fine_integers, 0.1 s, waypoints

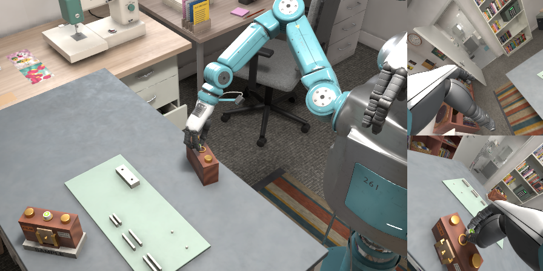R 304 -525 118, 4 1 -100, 100 2 4, 9, tips 15 32 124, 23 55 126, 5 55 125. L 437 7 613, 11 0 -99, -99 0 -11, 96, tips 15 12 123, 21 -106 124, 4 -106 125. Base. Camera 1042 165 1048, -56 -50 -66, -67 75 -1
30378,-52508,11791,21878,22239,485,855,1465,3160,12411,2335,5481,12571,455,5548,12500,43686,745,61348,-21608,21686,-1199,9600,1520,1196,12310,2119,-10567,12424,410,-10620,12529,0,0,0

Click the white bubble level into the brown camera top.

28913,-52458,11296,21979,22203,465,0,1870,5914,11321,2004,3874,11866,541,4404,11898,43718,693,61357,-21660,21717,-1093,9600,1520,1196,12310,2119,-10567,12424,410,-10620,12529,93,-37,-10
